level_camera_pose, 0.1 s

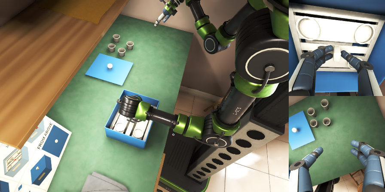R 156 670 1051, -34 92 20, 58 4 81, 71, tips 0 -45 146, 12 44 147, -12 43 147. L 19 854 474, 1 100 6, 31 -6 95, 18, tips 0 17 145, 12 -18 147, -12 -18 146. Base. Camera 934, 7 81 58, 100 -9 0
R539667513466592520558504581071t500500500i500500500m500500500 L505713369501600506531494595018t500500500i500500500m500500500 B500500500

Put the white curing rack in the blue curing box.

R539667513466592520558504581072 L505713369501600506531494595027t500504500i500496500m500496500
